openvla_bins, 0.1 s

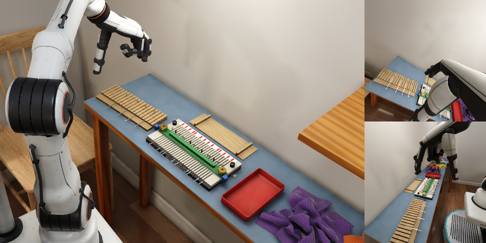R -192 -187 1263, -8 78 62, 77 -35 54, 136, tips 21 -16 175, 33 148 177, 9 149 178, -14 56 99, -30 54 89. Base. Camera 936, 8 -78 -62

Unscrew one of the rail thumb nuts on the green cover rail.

135 134 127 127 132 131 235 128 132 128 128 124 128 128 124 128 128 128 128 128 128 128 128 128 128
